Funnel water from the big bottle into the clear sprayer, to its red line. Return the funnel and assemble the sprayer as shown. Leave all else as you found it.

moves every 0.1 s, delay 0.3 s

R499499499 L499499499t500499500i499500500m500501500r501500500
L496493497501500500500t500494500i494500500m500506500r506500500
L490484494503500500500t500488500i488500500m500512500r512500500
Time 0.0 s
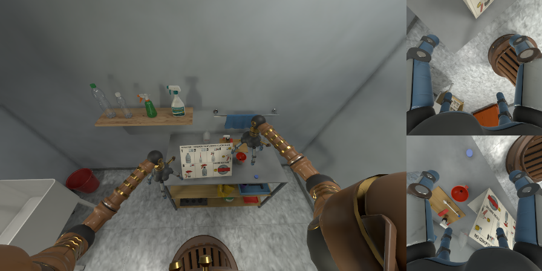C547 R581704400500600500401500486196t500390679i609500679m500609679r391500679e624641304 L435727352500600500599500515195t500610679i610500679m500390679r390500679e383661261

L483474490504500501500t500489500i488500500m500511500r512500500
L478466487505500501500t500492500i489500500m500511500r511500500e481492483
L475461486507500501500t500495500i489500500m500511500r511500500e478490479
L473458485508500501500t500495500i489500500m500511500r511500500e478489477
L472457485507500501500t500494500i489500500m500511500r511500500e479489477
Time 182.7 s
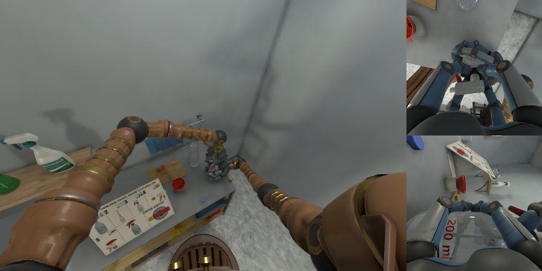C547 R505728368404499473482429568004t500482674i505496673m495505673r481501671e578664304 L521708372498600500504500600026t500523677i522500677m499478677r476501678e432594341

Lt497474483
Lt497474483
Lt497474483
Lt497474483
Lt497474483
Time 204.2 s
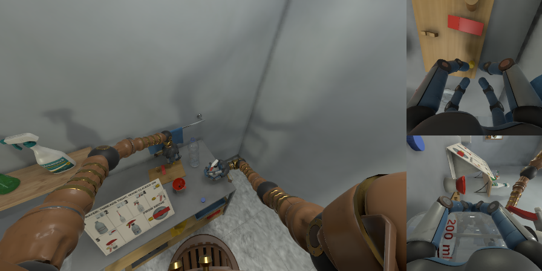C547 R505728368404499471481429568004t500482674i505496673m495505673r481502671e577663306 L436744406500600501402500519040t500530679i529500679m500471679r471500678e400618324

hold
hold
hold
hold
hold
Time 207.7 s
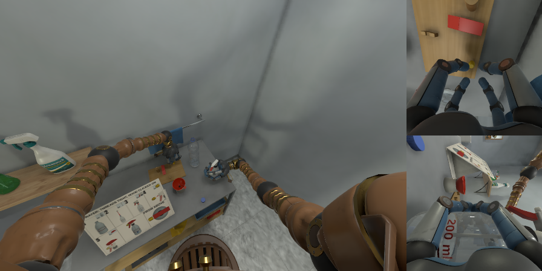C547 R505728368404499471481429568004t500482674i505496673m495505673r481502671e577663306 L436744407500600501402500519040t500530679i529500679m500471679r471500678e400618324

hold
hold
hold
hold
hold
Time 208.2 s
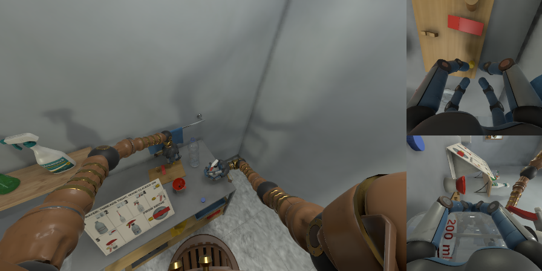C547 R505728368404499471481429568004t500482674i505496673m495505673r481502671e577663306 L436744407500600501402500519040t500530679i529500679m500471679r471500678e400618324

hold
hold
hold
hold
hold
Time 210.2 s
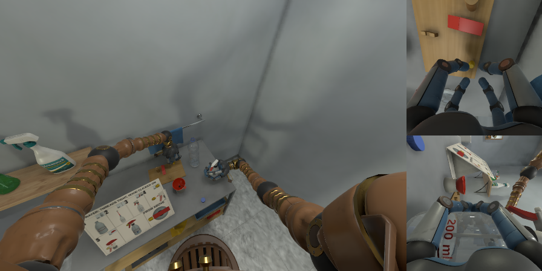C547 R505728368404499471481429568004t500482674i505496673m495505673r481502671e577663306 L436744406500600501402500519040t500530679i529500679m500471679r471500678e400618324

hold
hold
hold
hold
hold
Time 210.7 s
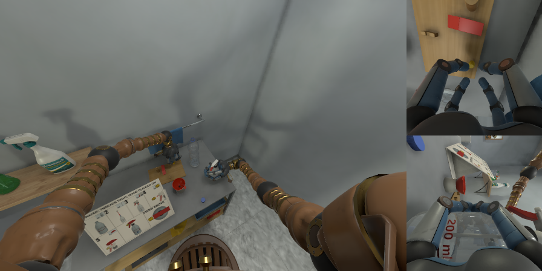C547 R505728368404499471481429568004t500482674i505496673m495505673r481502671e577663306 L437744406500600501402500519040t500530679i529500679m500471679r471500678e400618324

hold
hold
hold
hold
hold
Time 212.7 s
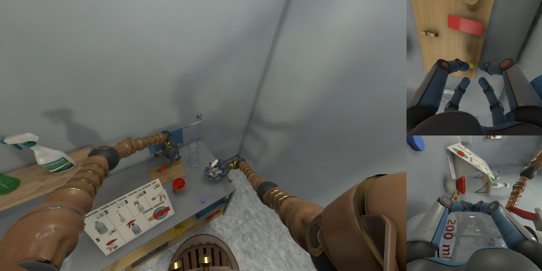C547 R505728368404499471481429568004t500482674i505496673m495505673r481502671e577663306 L436744406500600501402500519040t500530679i529500679m500471679r471500678e400618324

hold
hold
hold
hold
hold
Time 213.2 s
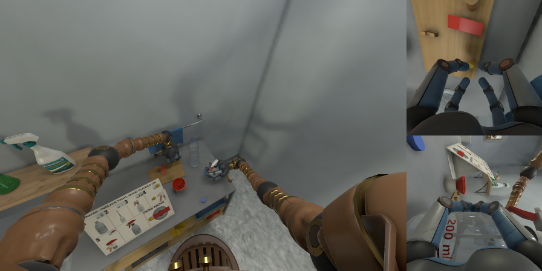C547 R505728368404499471481429568004t500482674i505496673m495505673r481502671e577663306 L436744406500600501402500519040t500530679i529500679m500471679r471500678e400618324

hold
hold
hold
hold
hold
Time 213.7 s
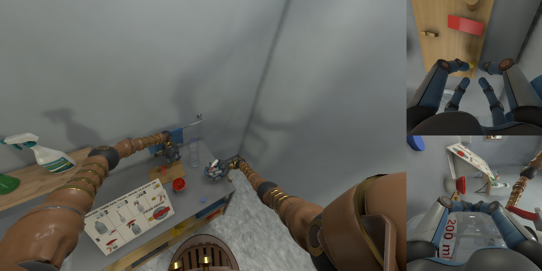C547 R505728368404499471481429568004t500482674i505496673m495505673r481502671e577663306 L437744406500600501402500519040t500530679i529500679m500471679r471500678e400618324

hold
hold
hold
hold
L500499498
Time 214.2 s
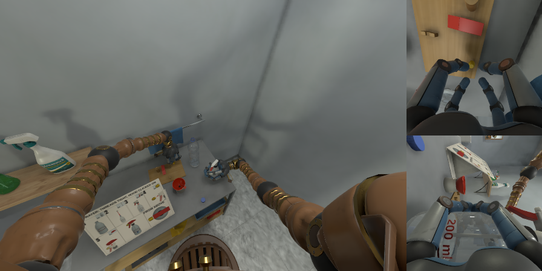C547 R505728368404499471481429568004t500482674i505496673m495505673r481502671e577663306 L436744406500600501402500519040t500530679i529500679m500471679r471500678e400618324

L500503497m500501500
L500508495499500500500t500497499i495500498m500505498r505500498
L501513494t500498500i498500500m500502500r501500500
L500515494i498500499m500502499r502500499
L500515495t500495498i493500497m500508497r507500497
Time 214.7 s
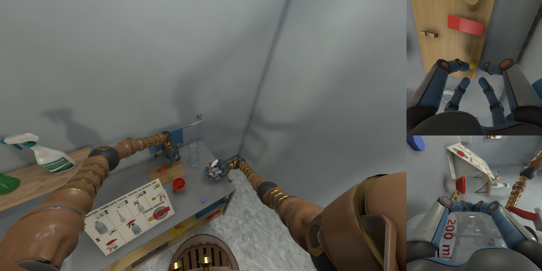C547 R505728368404499471481429568004t500482674i505496673m495505673r481502671e577663306 L437745406500600501402500519039t500530679i529500679m500471679r471500678e400619324

L500513497t500500501i501500501m500499501r499500501
L500509499t500497499i496500499m500504499r504500499
L500506499t500501501i503500502m500497502r497500502
L500503498t500498499i498500499m500502499r502500499e510502503
Lt500494498i492500497m500508497r507500497
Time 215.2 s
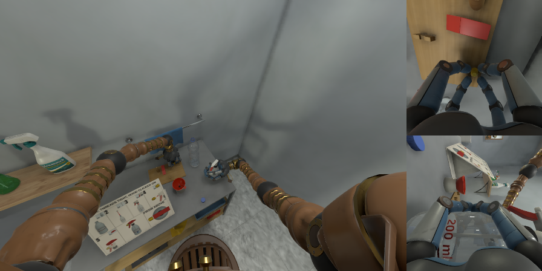C547 R505728368404499471481429568004t500482674i505496673m495505673r481502671e577663306 L437753404500600500402500519031t500526678i525500677m500476677r475500677e405624322

Lt500501500i500501500m500501500r500500501
Lt500498499i496500499m500504499r504500499
Lt500502502i504500503m500496503r496500503
Lt500499502i500500503m500500503r501500502
Lt500498502i499500502m500501502r501500502
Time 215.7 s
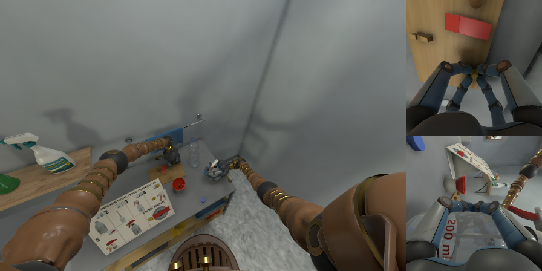C547 R505728368404499471481429568004t500482674i505496673m495505673r481502671e578663306 L437755404500600500402500519022t500522677i520500676m500480676r479500676e407625323

Lt500496500i496500500m500504500r504500500
Lt500495500i494500500m500506500r505500500
Lt500495500i495500500m500505500r505500500
Lt500495500i495500500m500505500r505500500
Lt500500499i499500500m500501500r503500500
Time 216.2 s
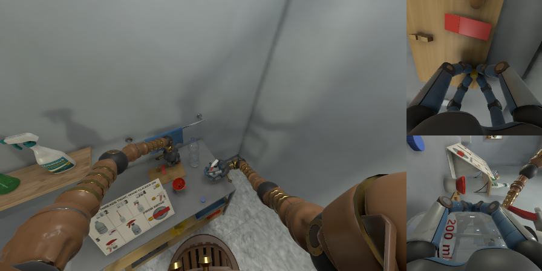C547 R505728368404499471481429568004t500482674i505496673m495505673r481502671e577663306 L437754405500600500402500519022t500521679i521500679m500480679r479500679e407625323

Lt500495497i492500496m500508496r507500496
Lt500490494i486500491m500515491r513500491
Lt500487493i481500489m500519489r518500489
Lm500518489r517500490
hold
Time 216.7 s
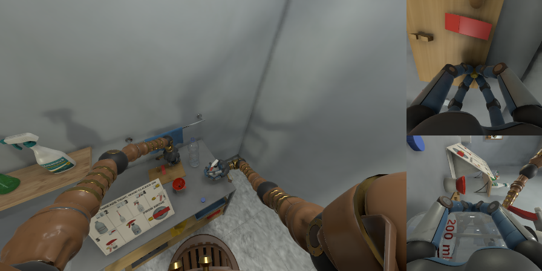C547 R505728368404499471481429568004t500482674i505496673m495505673r481502671e577663306 L437754405500600500402500519014t500518679i517500679m500484679r483500679e407625323

hold
Lm500517490
hold
hold
hold
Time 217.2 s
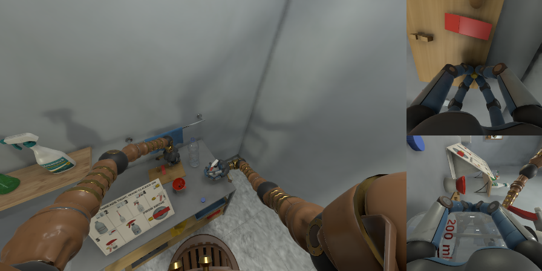C547 R505728368404499471481429568004t500482674i505496673m495505673r481502671e578663306 L437755404500600500402500519013t500517678i516500679m500485679r484500678e407625323

hold
L500499498
hold
hold
hold
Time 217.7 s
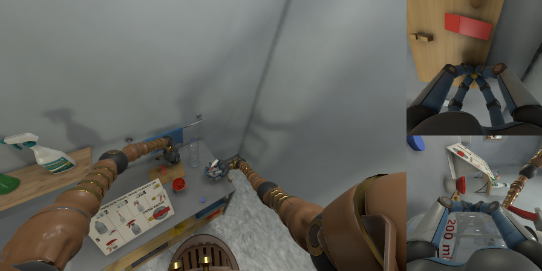C547 R505728368404499471481429568004t500482674i505496673m495505673r481502671e577663306 L437755404500600500402500519013t500517678i516500679m500485679r484500678e407625323

hold
hold
hold
hold
hold
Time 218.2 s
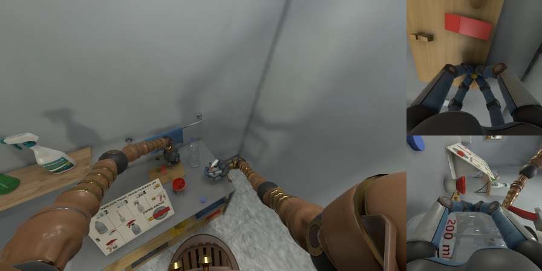C547 R505728368404499471481429568004t500482674i505496673m495505673r481502671e577663306 L437755404500600500402500519013t500517678i516500679m500485679r484500678e407625323

hold
hold
hold
hold
hold
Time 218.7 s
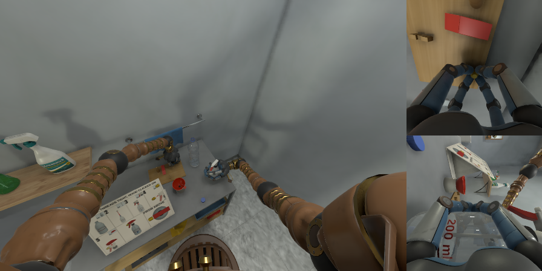C547 R505728368404499471481429568004t500482674i505496673m495505673r481502671e578663306 L437755404500600500402500519013t500517678i516500679m500485679r484500678e407625323

Li483499490r516501491
hold
hold
hold
R501494503500502499500 L500488498500499500500
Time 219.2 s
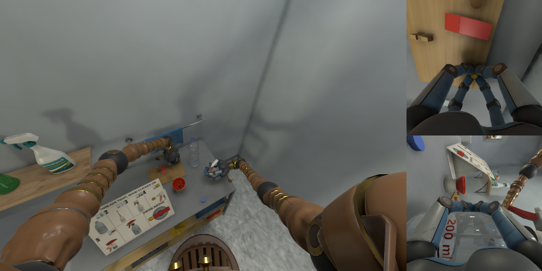C547 R505728368404499471481429568004t500482674i505496673m495505673r481502671e578663306 L437755404500600500402500519013t500517678i516500679m500485679r484500678e407625323

R503489508500504499500 L501477498500496499500
R504485511500505499500 L501472497501487496500
R504483513500506498500 L503473493501477492500e471491492
R505481515500508498500 L507475488500469488500e467495486
R505481516500510498500 L511475485499466485500e465501480
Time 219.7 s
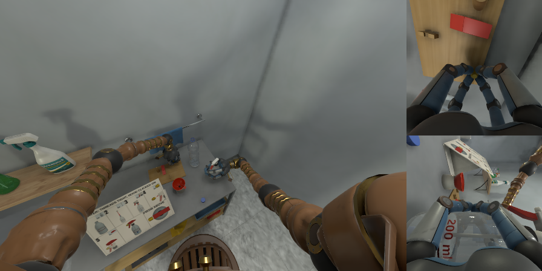C547 R506725370403499475483429569004t500482674i505496673m495505673r481502671e579664303 L437748404501600500401501514013t500517678i516500679m500485679r484500678e402622322

R506480517500510498500 L515477482497465484500e468506476
R506480517500509498500 L517479480495464483500e472511474
R506481517500509499500 L518480479493465482500e476515471
R505482516500509499500 L518481480492466481500e479517470
R504484515500508499500 L519481480490467481500
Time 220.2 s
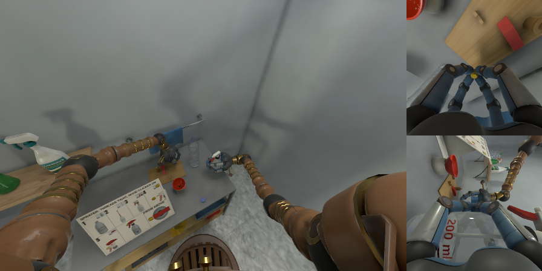C547 R509715381400503491491430571004t500482674i505496673m495505673r481502671e583668293 L444735397523597507414524454013t500517678i516500679m500485679r484500678e382619313

R504486512500506499500 L519481481488468480500
R503489509500504499500 L520481482487469480500e490523468
R502492506500503500500 L520481483486469480500e493522469
R502495502500502500500 L519480484484470479500e497524468
L519480485483471478500e500524468
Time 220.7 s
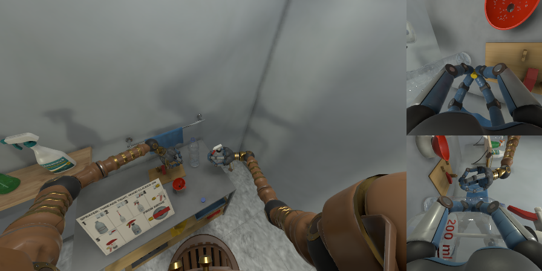C547 R511708390400504503499430572004t500482674i505496673m495505673r481502671e584671288 L454725388547587513464532412013t500517678i516500679m500485679r484500678e369628295

L520480486482473478500e503524471
L520479487480474478500e506524472
R500499499 L519479489479475477500e508524473
L520479491479476477500
L521478492478477477500
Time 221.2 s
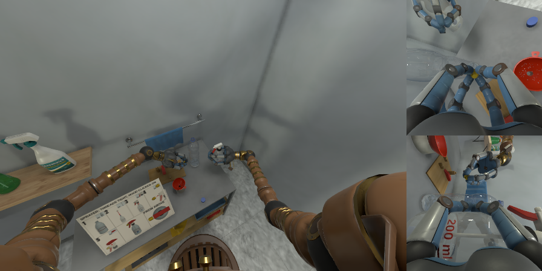C547 R512706392400504506501430572004t500482674i505496673m495505673r481502671e584671287 L466714381568570522527504404013t500517678i516500679m500485679r484500678e366640277

L521478493476479476500
L521479494476480475500e516520481
L521479495475481475500
L522479496475483475500
L524480497475485474500
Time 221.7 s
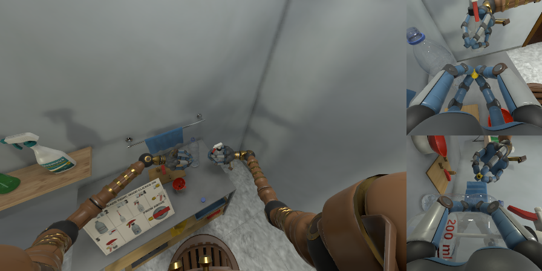C547 R512706392400504506502430572004t500482674i505496673m495505673r481502671e584671287 L477701377582548531555448435013t500517678i516500679m500485679r484500678e372652263

L525480498474486473500
L526481499473487473500e523515491
L528482500474489474500
L528483500475491474500
L526485500477493476500
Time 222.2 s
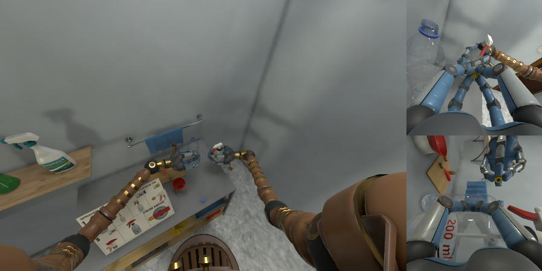C547 R512706392400504506502430572004t500482674i505496673m495505673r481502671e583671288 L491688376588521543526403495013t500517678i516500679m500485679r484500678e382662254

L523488501481495480500
L519490500486497486500
L514493499491499490500
L507496499496499495500i483500490m501517490
hold
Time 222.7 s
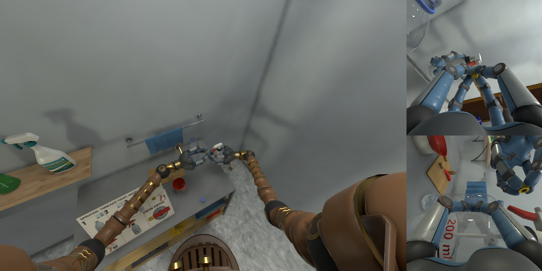C547 R512706392400504506502430572004t500482674i505496673m495505673r481502671e583671288 L505680378587503549481409538013t500517678i516500679m500485679r484500678e394669251

L499498498500500500500
L499499498
hold
hold
hold
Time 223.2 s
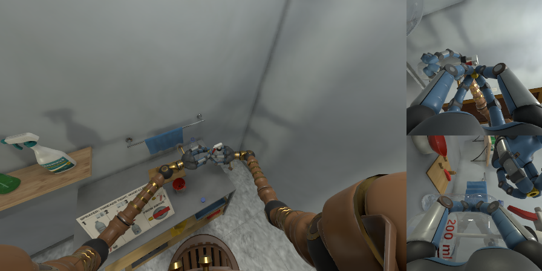C547 R512706392400504506502430572004t500482674i505496673m495505673r481502671e583671288 L508678378586500550475414544013t500517678i516500679m500485679r484500678e396670251

hold
hold
hold
hold
hold
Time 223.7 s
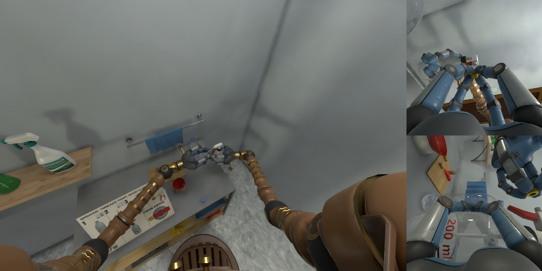C547 R512706392400504506502430572004t500482674i505496673m495505673r481502671e583671288 L508678378587500550475413543013t500517678i516500679m500485679r484500678e396670251

hold
hold
hold
hold
hold
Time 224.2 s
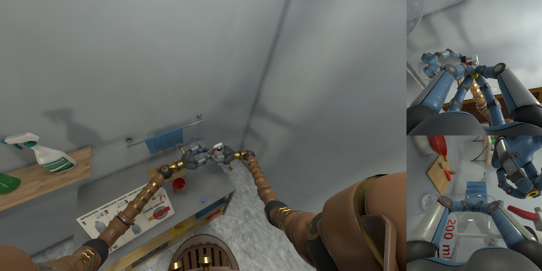C547 R512706392400504506502430572004t500482674i505496673m495505673r481502671e583671288 L508678378587500550475413543013t500517678i516500679m500485679r484500678e397670251

hold
hold
hold
hold
hold
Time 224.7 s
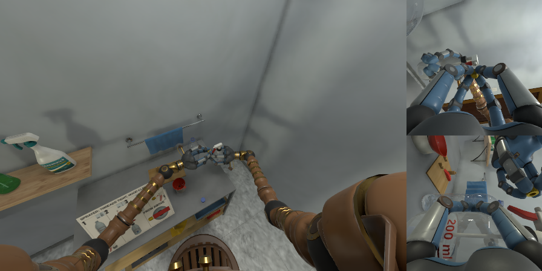C547 R512706392400504506502430572004t500482674i505496673m495505673r481502671e583671288 L508678378587500550475413543013t500517678i516500679m500485679r484500678e396670251

hold
hold
hold
hold
hold
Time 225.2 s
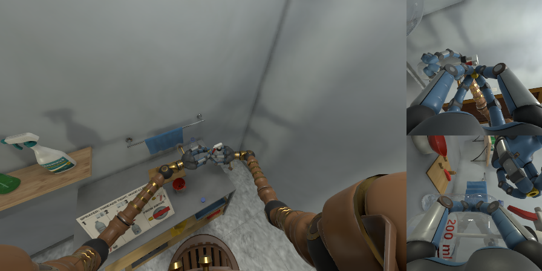C547 R512706392400504506502430572004t500482674i505496673m495505673r481502671e583671288 L508678378587500550475413543013t500517678i516500679m500485679r484500678e396670251

hold
hold
hold
hold
hold
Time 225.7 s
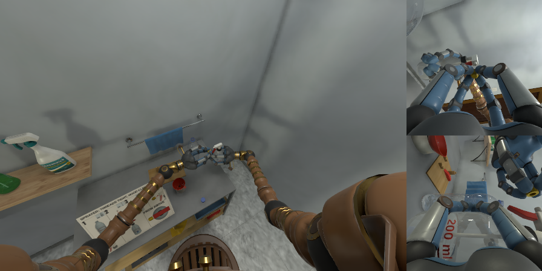C547 R512706392400504506502430572004t500482674i505496673m495505673r481502671e583671288 L508678378587500550475413543013t500517678i516500679m500485679r484500678e396670251

hold
hold
hold
hold
hold
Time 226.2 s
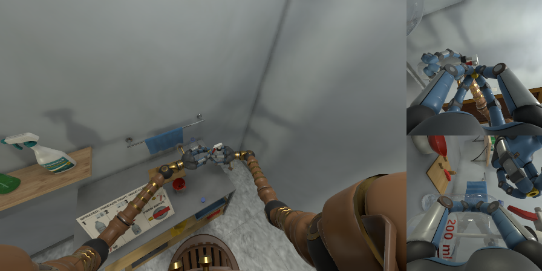C547 R512706392400504506502430572004t500482674i505496673m495505673r481502671e583671288 L508678378587500550475413543013t500517678i516500679m500485679r484500678e396670251

Li482500489m500517490r515501492
hold
hold
hold
hold
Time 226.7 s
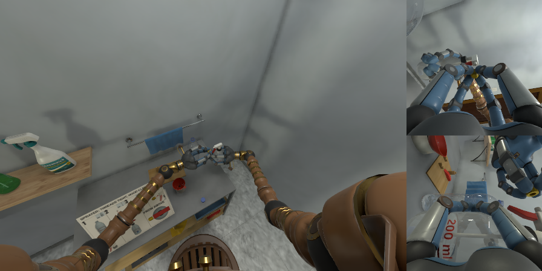C547 R512706392400504506502430572004t500482674i505496673m495505673r481502671e583671288 L508678378587500550475413543013t500517678i516500678m500485679r484500678e396670251

hold
hold
hold
hold
hold
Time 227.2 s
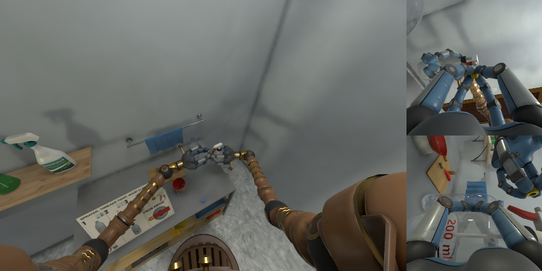C547 R512706392400504506502430572004t500482674i505496673m495505673r481502671e583671288 L508678378587500550475413543013t500517678i516500678m500485679r483500678e396670251

hold
hold
hold
hold
hold
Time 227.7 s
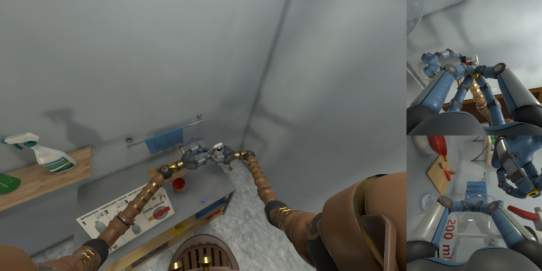C547 R512706392400504506502430572004t500482674i505496673m495505673r481502671e583671288 L508678378587500550475413543013t500517678i516500678m500485679r483500678e396670251

hold
hold
hold
hold
hold
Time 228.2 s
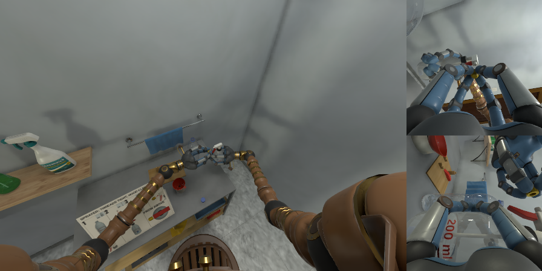C547 R512706392400504506502430572004t500482674i505496673m495505673r481502671e583671288 L508678378587500550475413543013t500517678i516500678m500485679r483500678e396670251

hold
hold
hold
hold
hold
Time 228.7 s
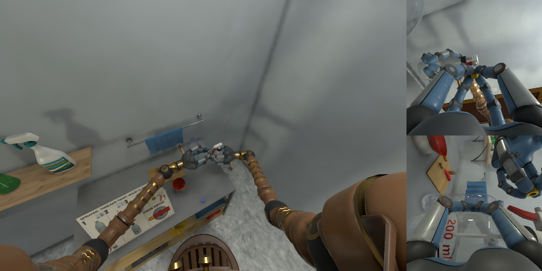C547 R512706392400504506502430572004t500482674i505496673m495505673r481502671e583671288 L508678378587500550475413543013t500517678i516500678m500485679r483500678e396670251

hold
hold
hold
hold
hold
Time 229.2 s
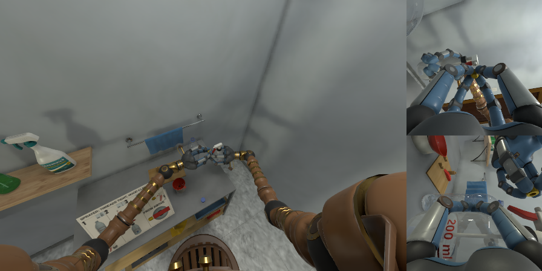C547 R512706392400504506502430572004t500482674i505496673m495505673r481502671e583671288 L508678378587500550475413543013t500517678i516500678m500485679r483500678e396670251

hold
hold
hold
hold
hold
